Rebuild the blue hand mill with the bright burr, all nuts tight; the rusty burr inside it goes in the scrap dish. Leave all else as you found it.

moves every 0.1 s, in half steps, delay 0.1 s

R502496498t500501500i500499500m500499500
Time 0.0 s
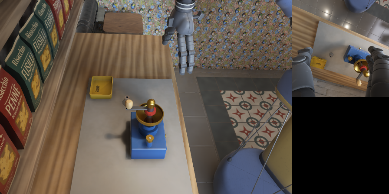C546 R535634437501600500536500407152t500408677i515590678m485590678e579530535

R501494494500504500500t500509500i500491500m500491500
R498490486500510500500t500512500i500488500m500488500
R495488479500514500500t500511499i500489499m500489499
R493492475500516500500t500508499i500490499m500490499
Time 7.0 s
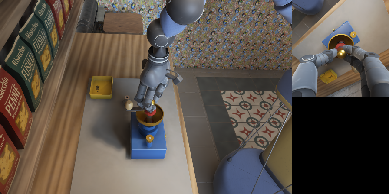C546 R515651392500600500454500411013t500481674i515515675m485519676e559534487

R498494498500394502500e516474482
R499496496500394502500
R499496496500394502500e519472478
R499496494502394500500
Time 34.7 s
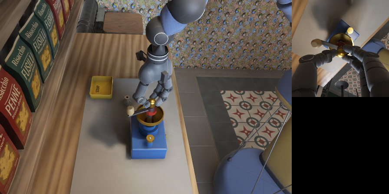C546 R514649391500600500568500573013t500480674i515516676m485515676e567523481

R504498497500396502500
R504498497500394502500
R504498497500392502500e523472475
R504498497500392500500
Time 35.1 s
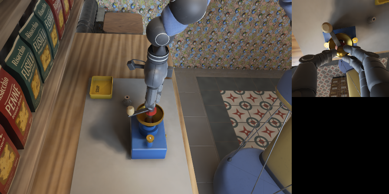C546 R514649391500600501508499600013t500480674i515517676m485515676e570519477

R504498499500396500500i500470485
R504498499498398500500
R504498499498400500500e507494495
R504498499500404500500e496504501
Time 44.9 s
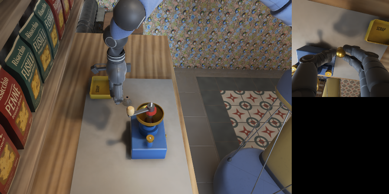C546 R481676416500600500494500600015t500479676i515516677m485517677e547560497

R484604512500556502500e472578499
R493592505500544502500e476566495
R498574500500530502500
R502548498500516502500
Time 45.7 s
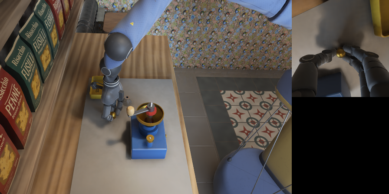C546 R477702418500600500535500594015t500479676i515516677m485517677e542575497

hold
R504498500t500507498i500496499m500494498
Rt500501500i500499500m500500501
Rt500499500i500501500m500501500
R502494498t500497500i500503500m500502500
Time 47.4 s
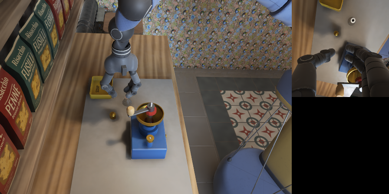C546 R488659410499600500598501522028t500474676i515525678m485525678e549555499

R564440452500582500500e511466477
R569448448500578498500e514460471
R573462445500572498500e514462469
R573482445500566498500e518456468
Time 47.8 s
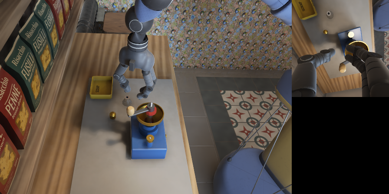C546 R501647401499600500593501464028t500474676i515525678m485525678e552548496

R562504453500554498500e520454466
R540518471498538500500e515468476
R520522488498524500500e507486489
R506514499e500500496
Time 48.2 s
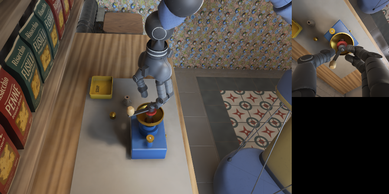C546 R513647391499600501573501431028t500474676i515525678m485525678e556539489

hold
hold
hold
hold
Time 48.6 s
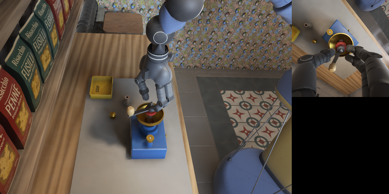C546 R514649391500600500569500428028t500474676i515525678m485525678e557538489

R504510499
R504522499
R504524500
R502520500t500503500i500496500m500497500
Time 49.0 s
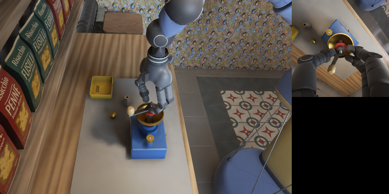C546 R514653391500600500569500428028t500474676i515525678m485525678e556540489

R504514499t500504500i500490500m500490500
R504510499t500504500i500495500
Rt500501500i500495500m500496500
Rt500502500
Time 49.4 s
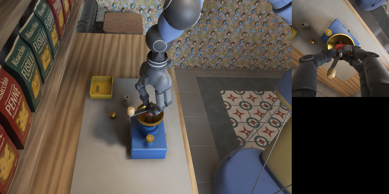C546 R514655391500600500569500428018t500477676i515519678m485517678e555542489

R502498498t500511496i500492497m500494497
Rt500519492i500486494m500487494
Rt500516493i500488495m500489495
R504492499t500516493i500488495m500489496
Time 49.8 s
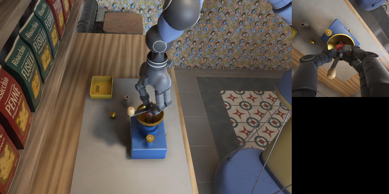C546 R514656391500600500569500428014t500480675i515516677m485516677e555542489

R504470499t500518492i500487494m500487495
R502446498t500521491i500485494m500485494e513476496
R504430499e519468494
R501434494t500519492i500487495m500486494e515472490
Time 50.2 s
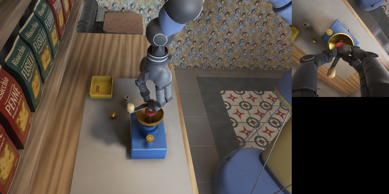C546 R514649391500600500569500428013t500480675i515515676m485516677e556539489

R484462482500502500500t500516493i500489496m500488495e503490472
R466498466500504500500t500518492i500487495m500486494
R448538451500506500500t500521490i500485494m500484493
R440562444500508500500
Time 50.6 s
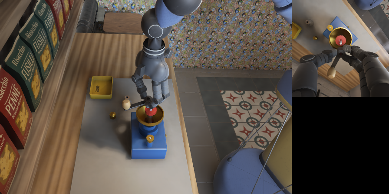C546 R507645385500600500568499426013t500480675i515515677m485516677e556538481

R441576442500510500500
R444582445500510502500t500520491e467558423
R450586451500510504500
R455590454500510504500
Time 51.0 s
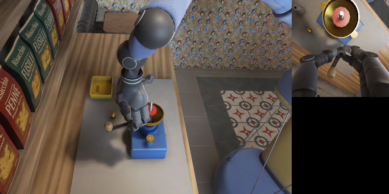C546 R495663374501600500562500422012t500481675i515515677m485516677e550549465

R458598461500510504500
R462604465500510502500
R471606472498508502500e475578457
R481606477498508504500e478574463
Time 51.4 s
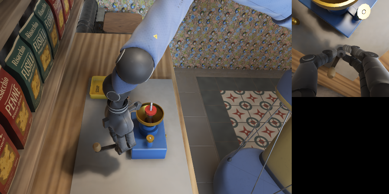C546 R487685366502600501557500418012t500481675i515515677m485516677e545565453

R491590489
R499572496
R502548500500502502500
R502528498
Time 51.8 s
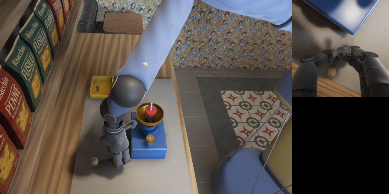C546 R485700365500600500555500416012t500481675i515515677m485516677e542573451

R502512498
hold
hold
Rt500511496i500492497m500492497
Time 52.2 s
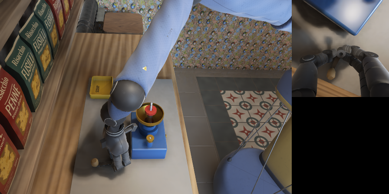C546 R485702365500600500554500416012t500481675i515515677m485516677e541576451

Rt500499500i500499500m500499500
Rt500498500i500501500m500501500
R504494500t500498500i500503500m500503500
R502474500t500497500i500504500m500504500
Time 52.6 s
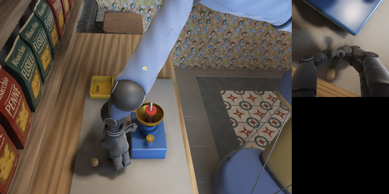C546 R485702365500600500554500416017t500478676i515517677m485518677e541576451

R502448500t500492500i500511500m500510500
R506418501t500488501i500514501m500514501e512458503
R513402506t500492501m500511501e515448508
R518394514t500496501e518442518
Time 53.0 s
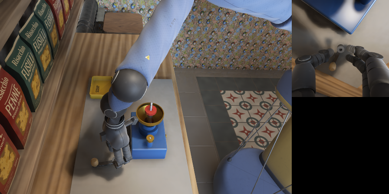C546 R485691365500600500554500416038t500468676i515528678m485529678e543570452

R528400522i500503500e519444528
R537404531t500499500e517444540
R546410538e518446551
R555420547e519452561
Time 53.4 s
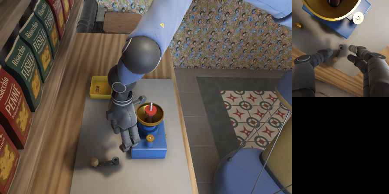C546 R493668372499600500554500416044t500466677i515533678m485532678e548553464

R562430552e518458567
R570440557e519464575
R571452561e519470577
R569470559e515482572
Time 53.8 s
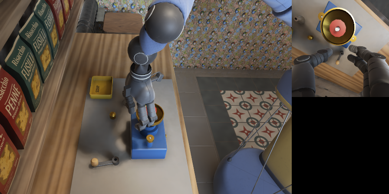C546 R506656384499600500554500416044t500466677i515533678m485532678e552544480

R558486550e509494560
R537508529e500508534
R519526512e491518511
R506530501e488520501
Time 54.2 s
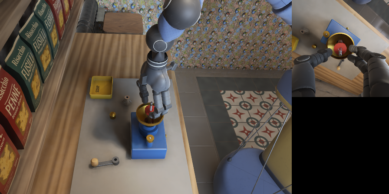C546 R514657391499600500554500416044t500466677i515533678m485532678e553544489

R504524499e490518499
R504512499
R504502500
hold
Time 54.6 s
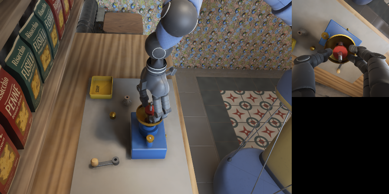C546 R514660391500600500554500416044t500466677i515533678m485532678e552546489

hold
R502498500t500504500i500496500m500496500
Rt500510500i500490500
Rt500505500i500495500m500495500
Rt500501500i500495500m500496500
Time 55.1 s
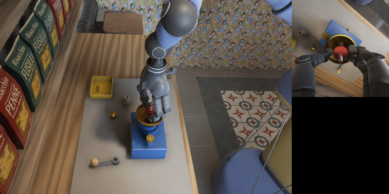C546 R514660391500600500554500416037t500470677i515529678m485530678e552546489

Rt500499500i500501500m500496500
Rm500495500
Rt500505499i500498500m500499500
R502494500t500510497i500493498m500496498
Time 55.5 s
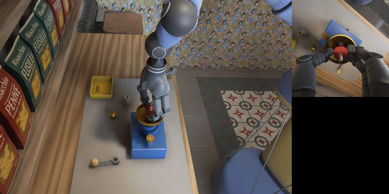C546 R514660391500600500554500416035t500469677i515528678m485526678e552546489

R502472500
R504448499t500509497i500493498m500494498
R504428499t500509497m500493498e518466500
R502424496t500510497i500492498e527450491
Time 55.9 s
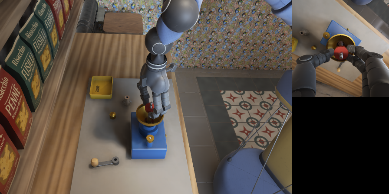C546 R514656391500600500554500416032t500472676i515527678m485527678e554544490

R493434489e529446473
R481460477m500492498e517466460
R460502461t500510497i500491498e493502443
R444540447e474532430
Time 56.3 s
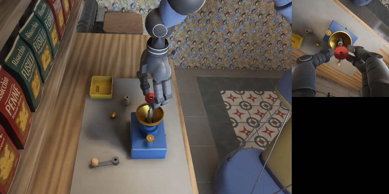C546 R511643388500600500554500416032t500472676i515526678m485526678e559534483

R439568442t500511497m500492498e465550423
R442578445t500513496i500490497m500490497e458570430
R448584447i500489497
R452590452498502502500
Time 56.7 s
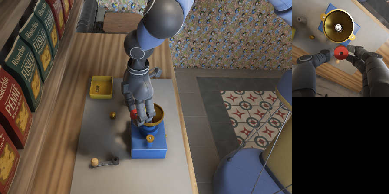C546 R498657377501600501554500416031t500473676i515526678m485526678e551546467

R455594456
R458598461
R466602464e477574445
R473604471e480570451
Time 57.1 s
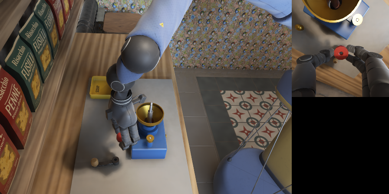C546 R490675369501600500554499416031t500472676i515526678m485526677e547557458

R482596480500502504500
R491582489
R499558496
R502532500
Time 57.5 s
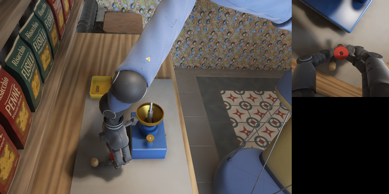C546 R485697364500600500553500415031t500472676i515526678m485526677e543572450

R504510500
hold
hold
hold
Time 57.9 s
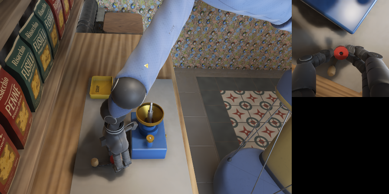C546 R485699364500600500553500415031t500472676i515526678m485526677e542573450

Rt500510497i500492497m500493498
Rt500503499i500497499m500497499
Rt500499500i500501500m500501500
R502494498t500498500i500502500m500502500
